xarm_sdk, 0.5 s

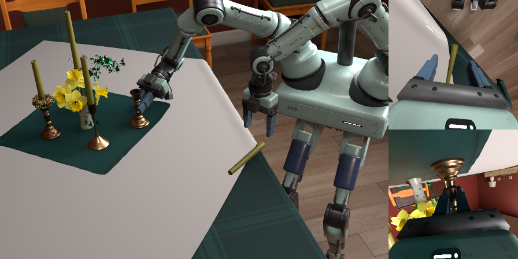R 326 -545 66, 94 -5 -35, 5 100 -1, 18. L 283 -127 90, 0 0 -100, 17 98 0, 71. Camera 1510 396 1021, -70 -43 -58, -50 87 -4
right.set_servo_cartesian([326.0, -545.2, 66.1, -178.7, 69.8, 178.4])
right.set_gripper_position(167)
left.set_servo_cartesian([282.6, -126.8, 90.1, -180.0, 0.2, 169.9])
left.set_gripper_position(639)

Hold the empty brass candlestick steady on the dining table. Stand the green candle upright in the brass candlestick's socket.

right.set_servo_cartesian([326.4, -542.8, 54.5, -179.8, 68.0, 177.5])
right.set_gripper_position(0)
left.set_servo_cartesian([305.1, -131.0, 24.2, -180.2, 0.0, 170.0])
left.set_gripper_position(398)
